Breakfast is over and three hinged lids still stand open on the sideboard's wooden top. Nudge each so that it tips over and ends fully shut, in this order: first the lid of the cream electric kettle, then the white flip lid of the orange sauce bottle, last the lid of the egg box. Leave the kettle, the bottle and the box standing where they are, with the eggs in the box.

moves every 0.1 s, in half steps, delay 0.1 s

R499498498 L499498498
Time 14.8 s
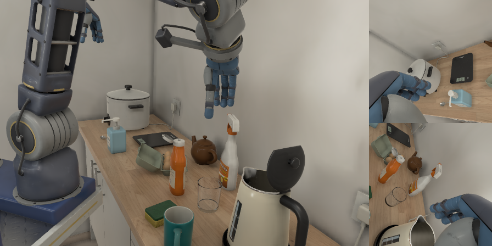C518 R518536385500600500529500596080t513490603i518589604m503590605r489590602e446475400 L427512494500600500471500404081t513510603i518411604m503411605r489410602e353472420

R503502497
R508506494
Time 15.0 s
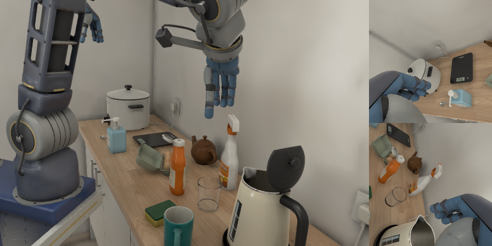C518 R518536385500600500529500596080t513490603i518589604m503590605r489590602e446475400 L427512494500600500471500404081t513510603i518411604m503411605r489410602e353472420

R522516490500506500500
R541528483498514501500
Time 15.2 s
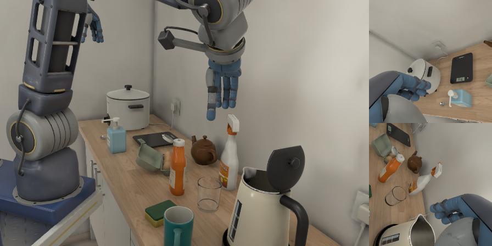C518 R520537384500600500531500595080t513490603i518589604m503590605r489590602e448476399 L427512494500600500471500404081t513510603i518411604m503411605r489410602e353472420

R555536477495522503500
R563540473493528504500
